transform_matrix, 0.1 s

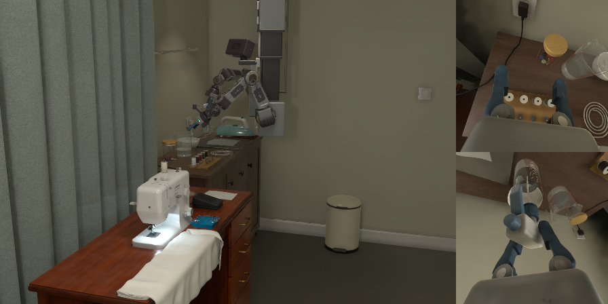R 385 -190 290, 40 13 -91, -30 95 0, 21. L 471 246 228, 75 -26 -61, -35 -94 -3, 72. Base. Camera 342 3289 776, -3 -97 -22, -100 3 0
right matrix: -0.864 -0.302 0.403 0.385 -0.272 0.953 0.131 -0.190 -0.424 0.004 -0.906 0.290; gripper: 0.021
left matrix: 0.567 -0.351 0.745 0.471 -0.234 -0.936 -0.262 0.246 0.790 -0.026 -0.613 0.228; gripper: 0.072
base: 0.000 0.000 0.000

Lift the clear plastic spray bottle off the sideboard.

right matrix: -0.864 -0.302 0.404 0.386 -0.271 0.953 0.132 -0.190 -0.424 0.004 -0.905 0.291; gripper: 0.000
left matrix: 0.567 -0.351 0.745 0.471 -0.235 -0.936 -0.262 0.246 0.789 -0.026 -0.613 0.228
base: 0.005 0.025 0.024
